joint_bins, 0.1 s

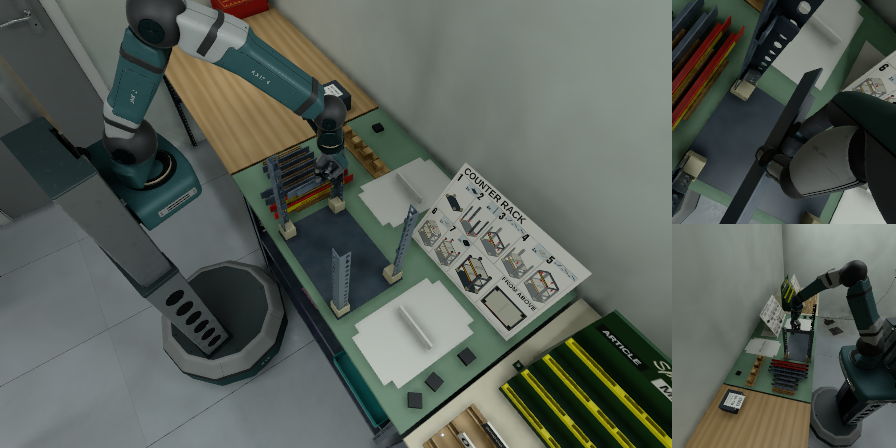R joints 48 25 107 47 -24, 354 -321 1107, -54 23 -81, 74 -33 -59, 0, tips 35 53 116, 21 47 121, 5 40 64. Torso joints 777. Base. Camera -94 -798 1908, 40 37 -84, 68 -73 0

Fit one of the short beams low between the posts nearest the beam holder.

126 135 131 119 130 0 128 128 128 128 128 128 128 128 128 128 128 128 128
